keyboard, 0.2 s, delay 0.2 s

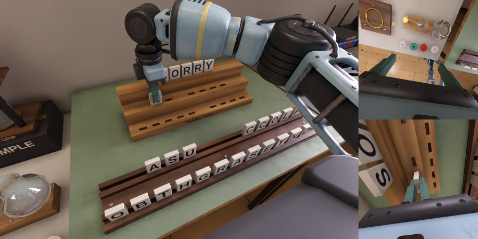R -79 326 417, -1 100 1, 40 1 -92, 11. L -463 174 21, 0 100 0, 91 0 41, 110. Base. Head -24 46. Camera 1291, 0 72 69, 100 0 0

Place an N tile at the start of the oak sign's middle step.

R> f1 z13
